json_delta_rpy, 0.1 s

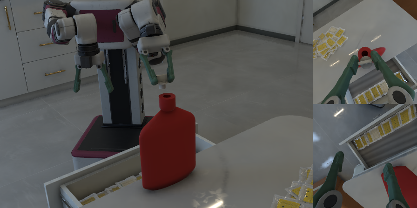R 522 77 693, 0 0 -100, 0 100 0, 100. L 651 327 780, 58 29 -76, 44 -90 0, 31. Camera 1640 479 1151, -90 -16 -41, -15 99 -5

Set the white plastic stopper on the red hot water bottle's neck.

{"right": {"position": {"x": 0.0, "y": -0.1, "z": 0.0}}, "left": {"position": {"x": 2.8, "y": 1.5, "z": -0.1}, "rotation": {"roll": 0.0, "pitch": 0.0, "yaw": -0.5}, "grip": 0.28}}
